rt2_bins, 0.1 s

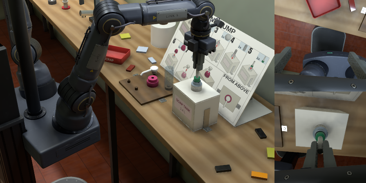R 429 -447 233, 0 0 -100, 1 -100 0, 9. L 351 138 298, 0 0 -100, 0 -100 0, 110. Base. Camera -569 -1365 1024, 51 65 -56, 78 -62 -1

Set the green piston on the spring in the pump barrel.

0 128 129 124 128 128 128 255 128 128 128 128 128 128 0 128 128 128
